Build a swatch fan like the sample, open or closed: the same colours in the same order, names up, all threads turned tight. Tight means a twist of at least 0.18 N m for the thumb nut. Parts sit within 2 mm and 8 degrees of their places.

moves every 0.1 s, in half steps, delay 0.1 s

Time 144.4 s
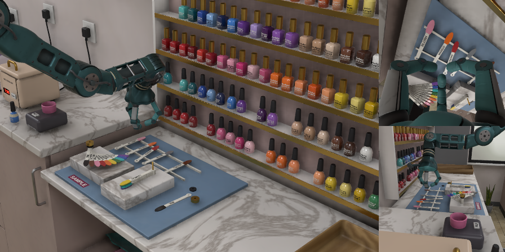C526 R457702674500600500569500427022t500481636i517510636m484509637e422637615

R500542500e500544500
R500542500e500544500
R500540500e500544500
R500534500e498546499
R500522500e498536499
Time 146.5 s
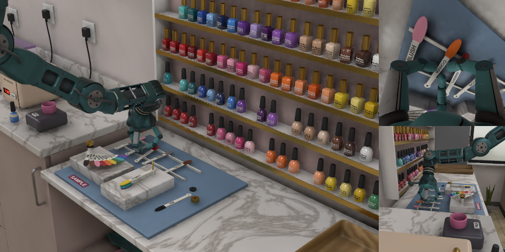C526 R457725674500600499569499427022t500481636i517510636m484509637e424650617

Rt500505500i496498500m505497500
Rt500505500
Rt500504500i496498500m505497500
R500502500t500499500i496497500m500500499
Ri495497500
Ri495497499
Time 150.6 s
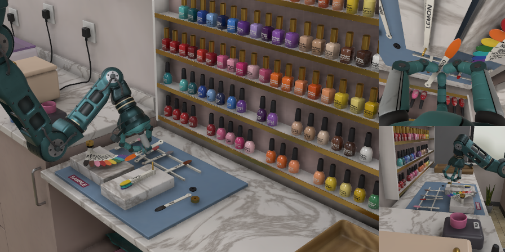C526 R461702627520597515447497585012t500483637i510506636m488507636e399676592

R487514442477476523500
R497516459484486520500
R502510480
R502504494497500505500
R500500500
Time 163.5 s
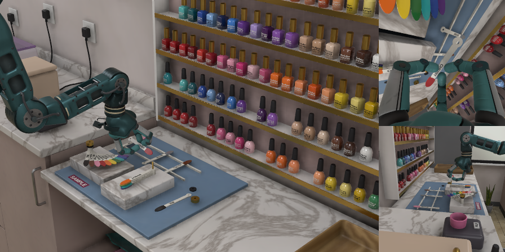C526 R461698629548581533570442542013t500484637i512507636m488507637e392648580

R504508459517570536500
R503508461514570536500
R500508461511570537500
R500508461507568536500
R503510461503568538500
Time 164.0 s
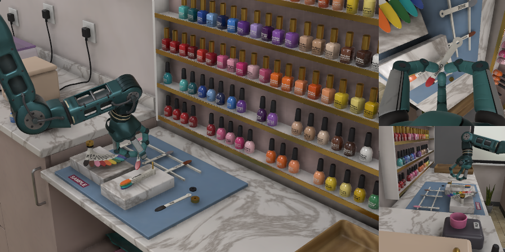C526 R461700618537591519592466482013t500484637i512507636m488507637e396647578

R503510463499564540500
R507510469494556540500
R510512475491544538500
R513512485491530530500
R513508492492518521500
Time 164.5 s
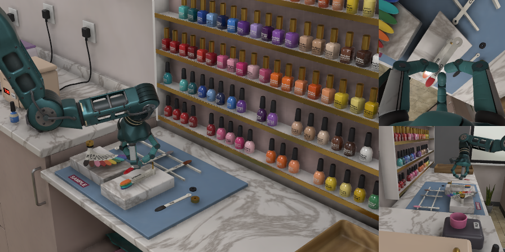C526 R461703610513599505579493439013t500484637i512507636m488507637e406644578

R507504497496508512500
hold
hold
R493502500
R486506500
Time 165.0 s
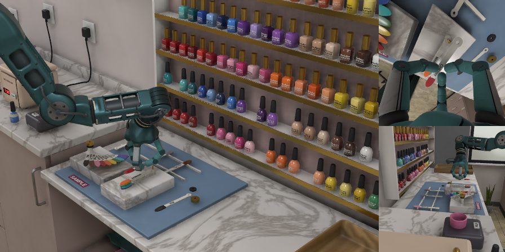C526 R463704608499600501572501430013t500484637i512507636m488507637e412642579

R486508500
R490508500
R493506500
R494506501
hold
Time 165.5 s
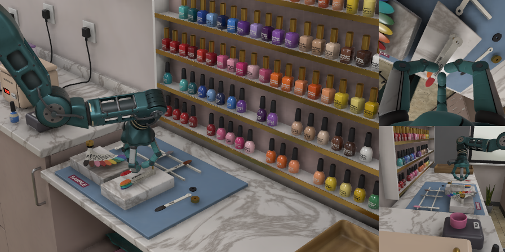C526 R460706608499600500572501430013t500484637i512507636m488507637e409643578

R500502500
hold
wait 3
R502500501
hold
hold
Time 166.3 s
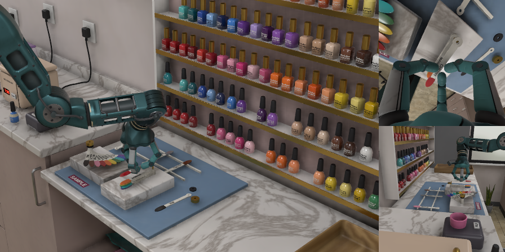C526 R460707608499600500572501430013t500484637i512507636m488507637e409643579

hold
hold
R498504499
hold
R500506500
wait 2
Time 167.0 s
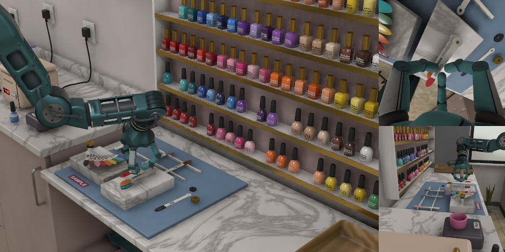C526 R460707608499600500572501430013t500484637i512507636m488507637e409643579

hold
R498508499
R498516499
R500520500
R500516500
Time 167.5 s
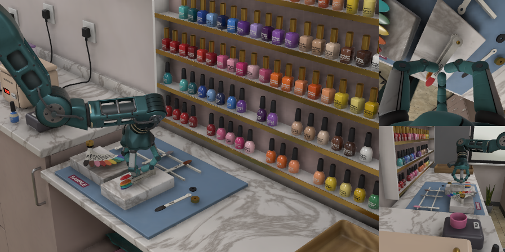C526 R460710608499600500572501430013t500484637i512507636m488507637e410643579

R500514500
R500512500i500499500m500499500
Rt500501500
R500502500t500499500i501500500m499500500
Rt500498500i501501500m499501500
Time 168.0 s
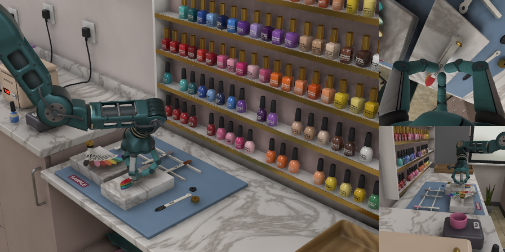C526 R460713608499600500572501430013t500484637i512507636m488507637e410642579

Rt500497500i502501500m498501500
Ri504502500m496502500
hold
Rt500500499
hold
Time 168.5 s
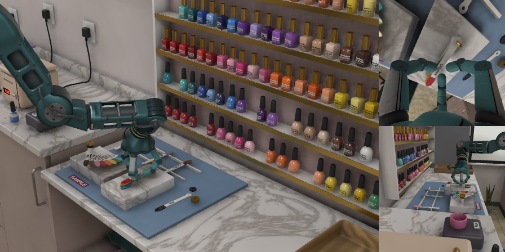C526 R460713608499600500572501430021t500481637i516509636m484509637e410642579

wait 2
R500488500
R499474502501500498500
R498460510504500491500
R495456521511502481500
R488456542523502467500
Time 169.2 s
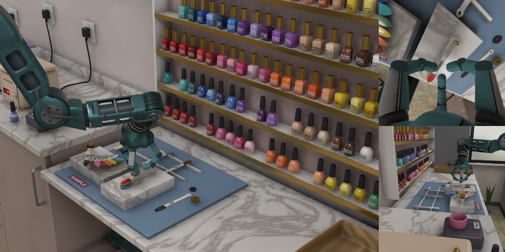C526 R460707610504600503572499430021t500481636i516510636m484509637e408643578

R482460565532500454500
R478462587540500450500
R477464603543498452500
R477468613538496466500
R478472619529494483500
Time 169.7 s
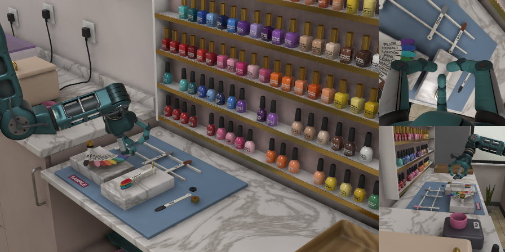C526 R457697627537589528570493429021t500481636i517510636m484509637e387649574

R483472622512494504500
R484474625497496522500
R486472629479498537500
R484474625466500545500
R485472616460502543500
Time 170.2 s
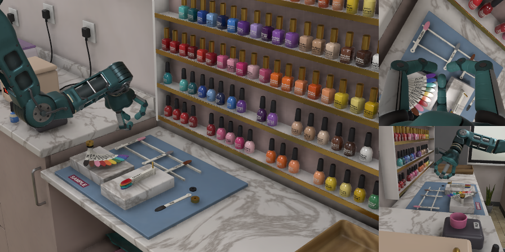C526 R451690662527591531572502431021t500481636i517510636m484509637e396646585

R484474601461504536500
R485476577467504526500
R487482557476504520500
R491488538485504514500
R493492527492504509500
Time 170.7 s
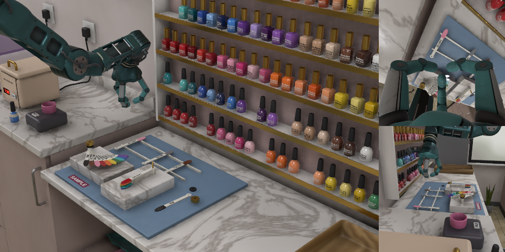C526 R447685682502600503569500428021t500481636i517510636m484509637e415625615

R496496512
hold
R500500500
hold
hold
R500506500
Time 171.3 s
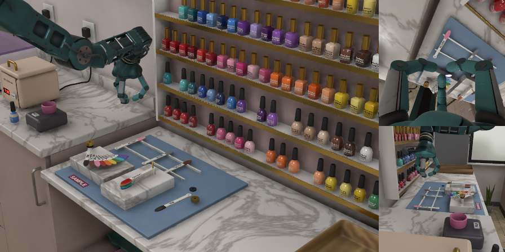C526 R446684685500600500568500427021t500481636i517510636m484509637e417620621

R500520500e501516503
R500534500e501532503
R500548500e501542503
R500552500e501540503
R500546500e501538503
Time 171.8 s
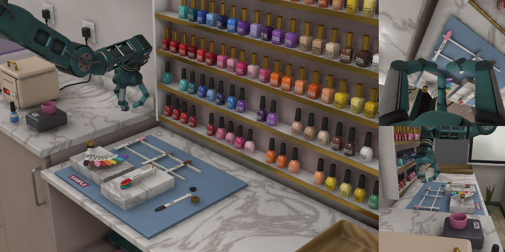C526 R446692685500600500568500427021t500481636i517510636m484509637e417625621

R500538500e499538502
R500536500e501538503
R500538500e499540502
R500540500e499542502
R500540500e499542502
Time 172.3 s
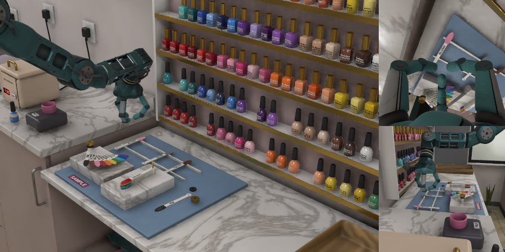C526 R446702685500600500568500427021t500481636i517510636m484509637e417634621

R500540500e499540502
R500540500e501540503
R500538500e501540503
R500538500e500540500
R500534500e500542500
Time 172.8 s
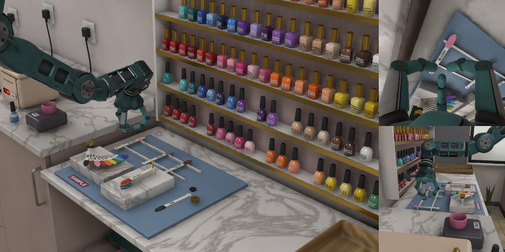C526 R446711685500600500568500427021t500481636i517510636m484509637e417645621

R500522500e500540500
R500508500498500499500
hold
hold
hold
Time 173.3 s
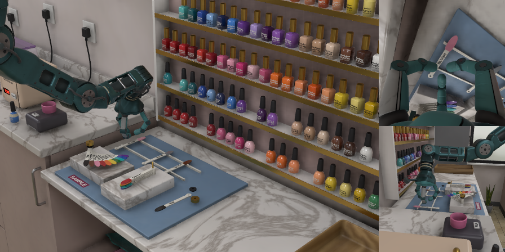C526 R446716685500600500568499427021t500481636i517510636m484509637e417652621

hold
R503514499
R504526498502500501500
R504532498
R503528499
R500524500
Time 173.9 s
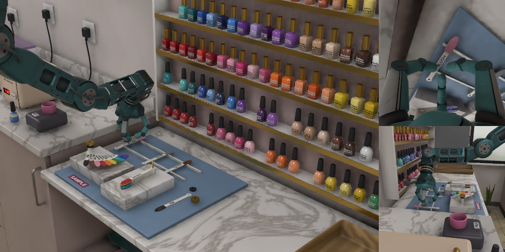C526 R447720685500600500568500427021t500481636i517510636m484509637e418651621

R500520500
R500514500
hold
R500504500
hold
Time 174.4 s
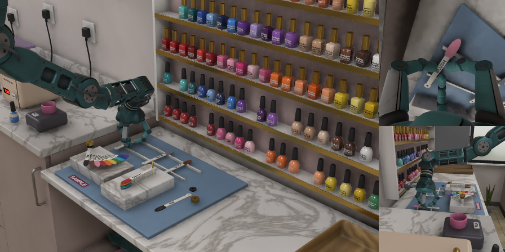C526 R447724685500600500568500427021t500481636i517510636m484509637e419649622

Rt500505500i496498500m505497499
hold
Rt500505500i496498500
Rt500499500i495497500m500500499
Rm500500499
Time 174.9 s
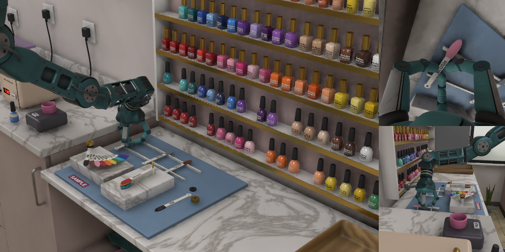C526 R447725685500600500568500427015t500484637i514508637m486508637e419649622

Ri495497499
Ri495497499
Ri495497499
Ri495497499
Ri494497499
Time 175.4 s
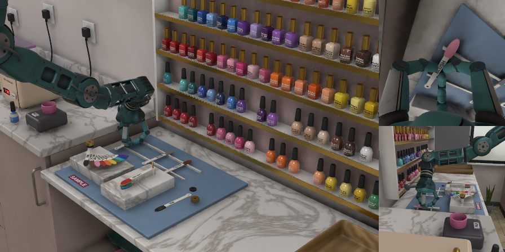C526 R447725685500600500568500427013t500483637i509505638m487508636e419649622

Rt500502499i498499498m501499500
hold
hold
hold
hold
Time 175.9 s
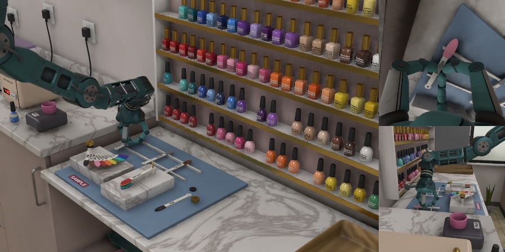C526 R447725685500600500568500427011t500482636i508505637m488507636e419649622

R500500500t500501500i501500499m499501500
R500494500t500499500i505503499m497502500
R500484500i507504499m496502500
R500472500i507504500
R500464500t500499500
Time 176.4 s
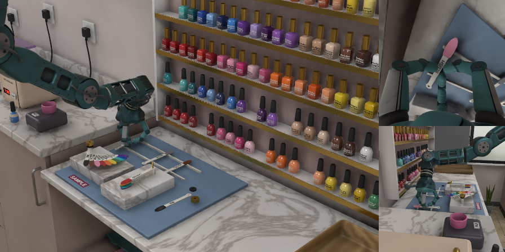C526 R447723685500600500568500427016t500482636i512507636m485508636e419650622

R500466500
R500474500
R500486500
R500494500
hold
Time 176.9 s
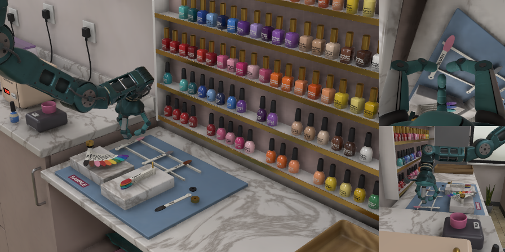C526 R447716685500600500568500427021t500481636i516509636m484509636e418652620

hold
R500512500500496500500
R500526500500492500500
R500532500500492500500
R500530500
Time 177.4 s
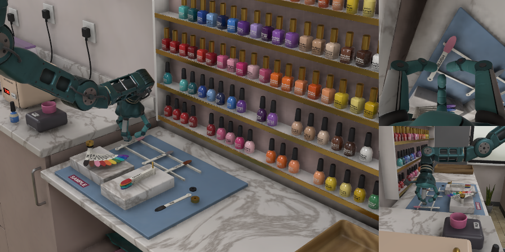C526 R447719685500600500571500429021t500481636i516509636m484509636e418650621

R500522500500498500500
R500518500
R500512500
R500508500
hold
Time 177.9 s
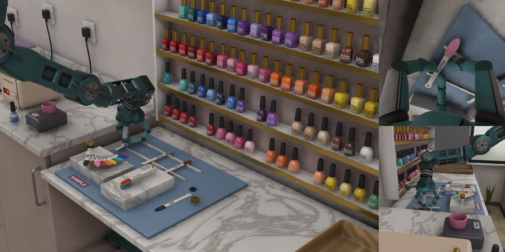C526 R447724685500600500572500430021t500481636i516509636m484509636e420647623

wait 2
Rt500506500i496498500m504498500
hold
Ri496498500m504498500
Rt500499500i495497500m499500500
hold
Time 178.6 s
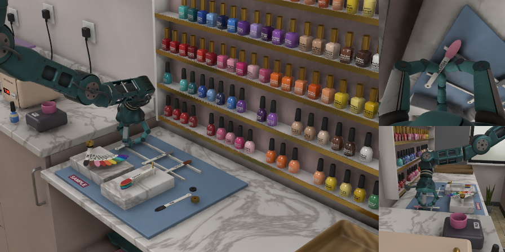C526 R447724685500600500572500430016t500485637i514508637m486508637e420647623

Rt500500499i499499499m501499499
Rt500502499i499500498m502499499
hold
hold
hold
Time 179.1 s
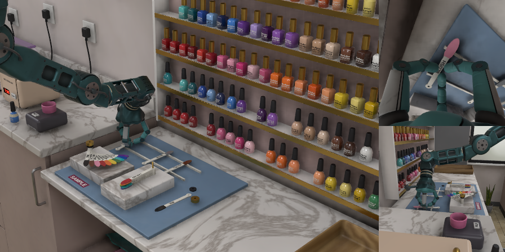C526 R447725685500600500572500430014t500484636i512507637m486508636e420647623

R500492500
R501480498500496500500
R505468496503486495500
R510460490508472488500
R515462481513456482500
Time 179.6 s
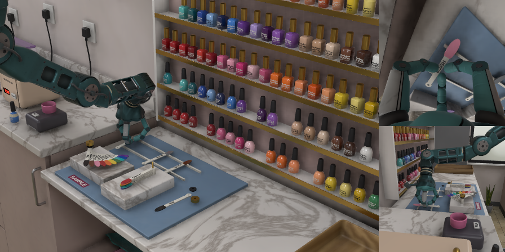C526 R447721684501600501574500433014t500484637i512507636m487508636e419649622

R519468476516444477500
R523474474517436473500
R523476474514432469500
R526478477513434467500
R529482479511434464500
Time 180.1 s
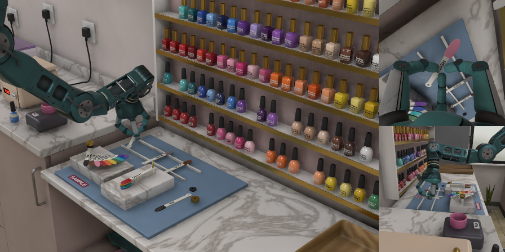C526 R453713679518597519596487475014t500484637i512507636m487508636e416658614

R534486480507436461500
R536488479502438458500
R536492479497440454500
R535496478493440454500
R532496476486442454500
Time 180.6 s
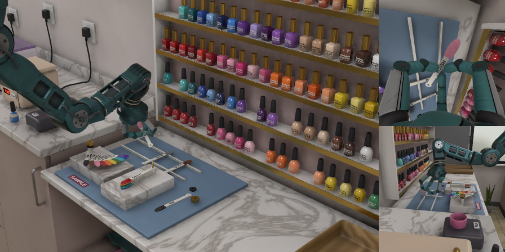C526 R462709674534586538585455527014t500484637i512507636m487508636e413663609

R528496471481442453500
R524496465475442456500
R522496462470444460500
R518494456465444463500
R515494450461444468500
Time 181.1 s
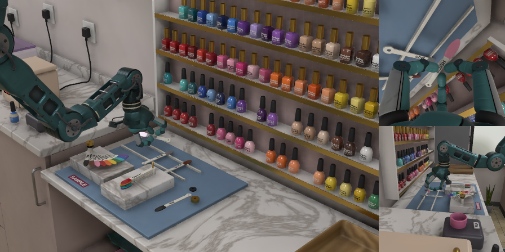C526 R469708666544578544538439570014t500484637i512507636m487508636e408668605

R508494442457442475500
R502490438454442483500
R492488434452442491500
R485486431452444499500
R473486423454444507500
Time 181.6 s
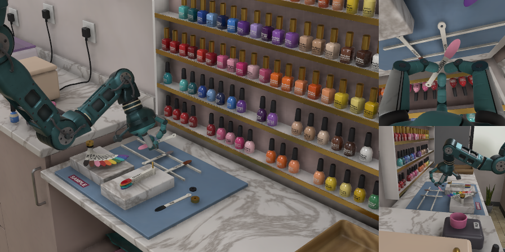C526 R470706651539585535485468593014t500484637i512507636m487508636e404672600

R465484417455446513500
R458486405457448516500
R453490399460450519500
R461500402468460522500
R474508414475472522500
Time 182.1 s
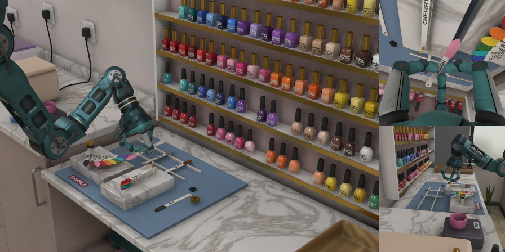C526 R461702628517598514444498583014t500484637i512507636m487508636e400676593

R491514435481484521500
R502516455486492517500
R504510476
R501504491498500503500
hold
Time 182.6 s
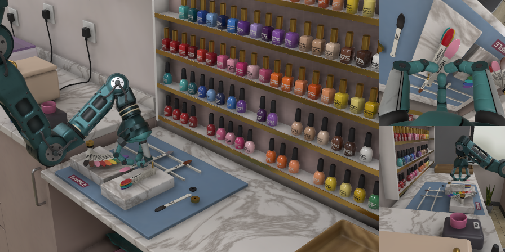C526 R458705613500600500433500574014t500484637i512507636m487508636e399677588

R499500502
hold
hold
R501502496
R501502491
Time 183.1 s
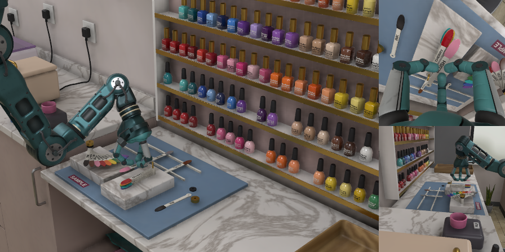C526 R457705613500600500433500574014t500484637i512507636m487508636e399677588

R501502488
hold
R501502496
R501504498
hold
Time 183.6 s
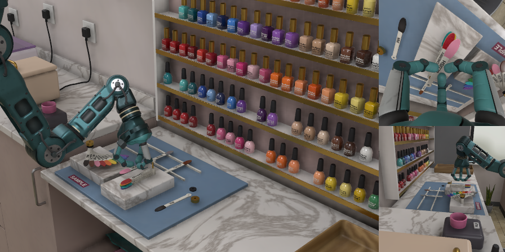C526 R458706611500600500433500574014t500484637i512507636m487508636e399677587

hold
hold
R498500499
hold
hold
hold
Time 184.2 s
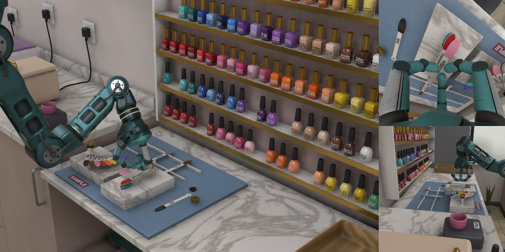C526 R457706611500600500433500574014t500484637i512507636m487508636e399677587

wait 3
R499500502
hold
R498500499499500502500
hold
R500498500
hold
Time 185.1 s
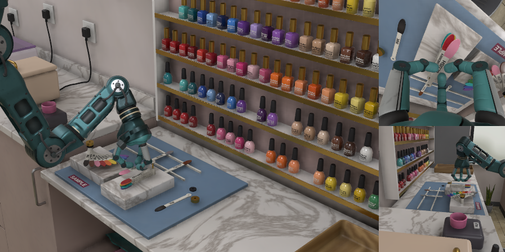C526 R457706610499600500433500574014t500484637i512507636m487508636e399677587

hold
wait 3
R500502500501500498500
R500504500
R500504500
R500504500
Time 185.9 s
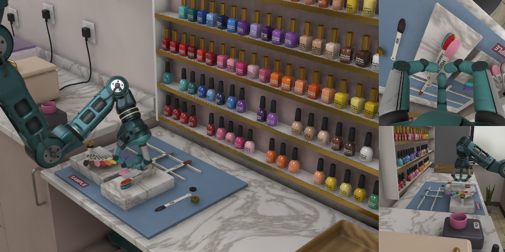C526 R457706611500600500433500574014t500484637i512507636m487508636e398677587

hold
R500502500
hold
hold
R502500501
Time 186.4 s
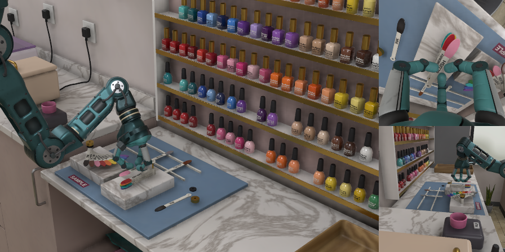C526 R457707611500600500433500574014t500484637i512507636m487507636e398678587

hold
hold
R497500501
R498502499
hold
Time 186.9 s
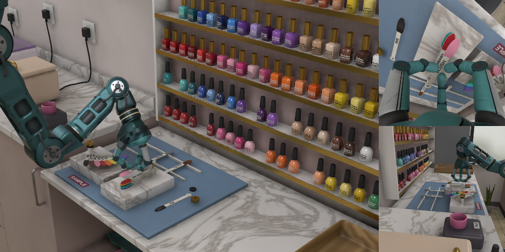C526 R457707611500600500433500574014t500484637i512507636m487507636e398677587

hold
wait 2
R502502501
hold
hold
R500500500
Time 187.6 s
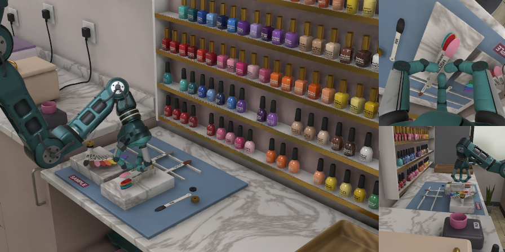C526 R457708611500600500433500574014t500484637i512507636m487507636e398678587

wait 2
R500494500
R500488500498498499500
R498486503496496499500
R495488507494496498500
R492492509
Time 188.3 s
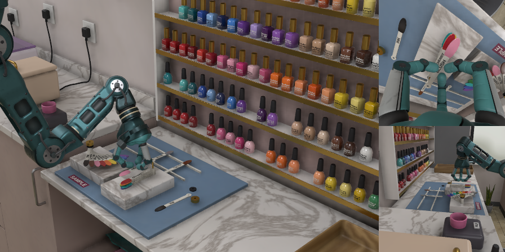C526 R457706611500600500432501573014t500484637i512507636m487507636e399677587

R492498509498498499500
hold
R499500502
hold
hold
R502502497
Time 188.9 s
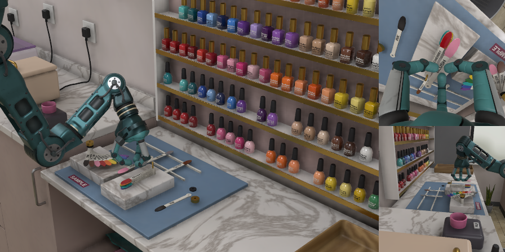C526 R456705612501600497431503572014t500484637i512507636m487507636e398677588

R506506492
R507508490
R507506490
R505506496
R501506498
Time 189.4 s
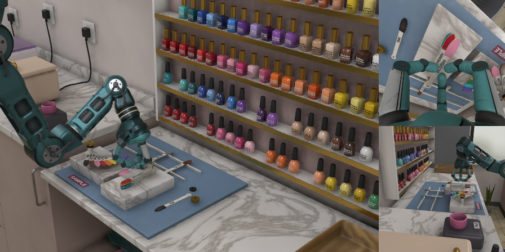C526 R457706611501600497431503572014t500484637i512507636m487507636e398677587

R500504500
hold
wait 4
R500500500
R500502500
R500504500
